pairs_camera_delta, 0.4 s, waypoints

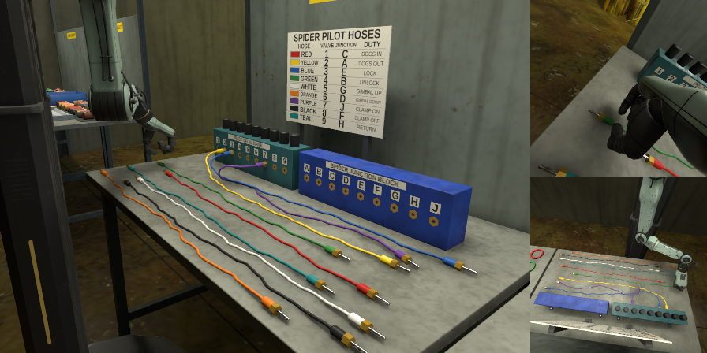R -405 -82 1534, -12 92 36, 80 -13 59, 10, tips 22 35 129, 23 78 131, 8 52 89, -13 48 80. Base. Camera 415, 0 -96 -29

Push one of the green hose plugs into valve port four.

position x=+0 y=+42 z=+31 rotation rx=+0.1 ry=-0.5 rz=+0.0 grip=+1 thumb thumb_x=+0 thumb_y=+1 thumb_z=+0 index index_x=+0 index_y=-2 index_z=+0 middle middle_x=+0 middle_y=+0 middle_z=+0 ring ring_x=+0 ring_y=+0 ring_z=+0 | base forward=+0 left=+0 turn_left=+0.0
